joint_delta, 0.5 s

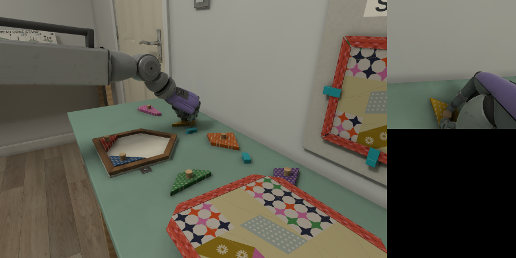R joints -20 82 212 -5 -39 51, 828 304 26, 12 46 -88, 95 -31 -4, 0, tips 16 35 122, 16 60 122, 7 32 75, -8 28 69, -17 30 61. Torso joints 596. Base. Camera 619 -396 299, 29 87 -40, 95 -32 0

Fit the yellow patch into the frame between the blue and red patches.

R500507499500494499501t499504499i501496499m500501502r500501499l500501502 B500500500
